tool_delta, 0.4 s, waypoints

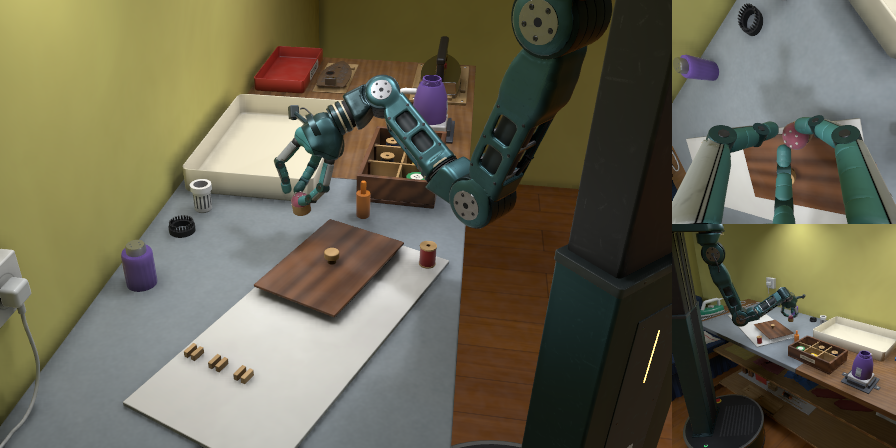R -82 692 1221, -44 89 -11, 87 46 19, 27, tips 0 -16 149, 21 12 152, -22 13 152. Base. Camera 1616, 0 53 85, 100 1 0

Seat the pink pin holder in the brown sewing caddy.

R624565466495518536485t500500500i488493495m511494495 B500500500
